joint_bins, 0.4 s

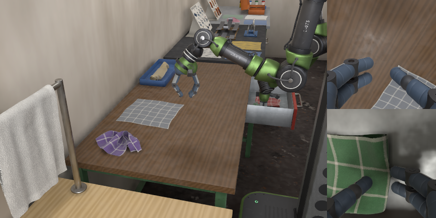R joints 33 -23 71 -73 -42 -68, 175 -391 724, -1 -17 -99, 0 99 -17, 24, tips 0 -21 146, 12 20 147, -12 20 146. L joints -7 -2 116 -17 -78 -155, 498 201 1057, 0 0 -100, 94 34 0, 22, tips 0 20 146, 12 -19 147, -12 -19 147. Torso joints 808. Base. Camera 223 1368 1585, 27 -85 -45, -96 -29 -3

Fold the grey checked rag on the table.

179 127 159 203 149 14 48 128 128 128 128 128 128 128 128 128 128 128 128 128 128 128 45 128 128 128 128 128 128 128 128 128 128 128 128 128
